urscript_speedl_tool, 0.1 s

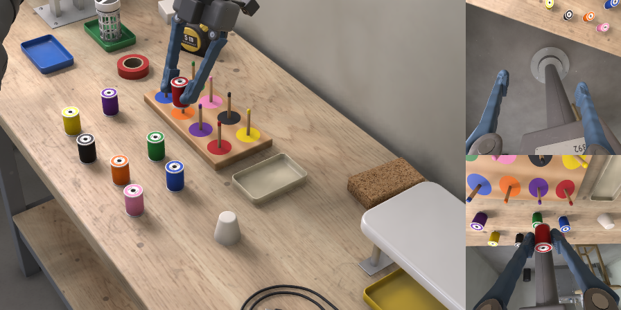R -77 737 1029, -30 89 -34, 75 0 -66, 28. L -405 544 938, 0 100 0, 68 0 -73, 124. Camera 863, 1 65 76, 100 -1 0

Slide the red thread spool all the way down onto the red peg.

speedl(in_tool([0.054, 0.129, -0.019, 0.00, 0.00, 0.00]), a=5) # right
rq_move(254) # right
speedl(in_tool([0.000, 0.000, 0.000, 0.00, 0.00, 0.00]), a=5) # left
rq_move(0) # left
